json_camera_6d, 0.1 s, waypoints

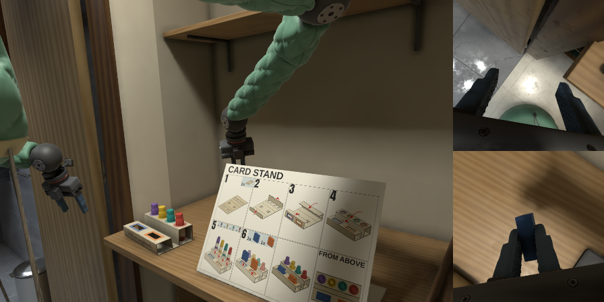R 45 70 1147, 9 84 53, 99 -13 3, 17. L -514 195 1088, 16 84 52, 96 0 -30, 71. Base. Camera 464, -6 -98 -18
{"right": {"position": [0.045, 0.070, 1.147], "rotation": [-0.094, -0.521, 0.848, 0.991, -0.127, 0.032], "gripper": 0.017}, "left": {"position": [-0.514, 0.195, 1.088], "rotation": [0.246, -0.544, 0.802, 0.955, -0.003, -0.295], "gripper": 0.071}, "base": [0.000, 0.000, 0.000]}

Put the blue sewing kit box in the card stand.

{"right": {"position": [0.008, 0.061, 1.148], "rotation": [-0.168, -0.529, 0.832, 0.983, -0.156, 0.099], "gripper": 0.014}, "left": {"position": [-0.514, 0.194, 1.087], "rotation": [0.258, -0.545, 0.798, 0.952, 0.003, -0.306], "gripper": 0.071}, "base": [0.000, 0.000, 0.001]}
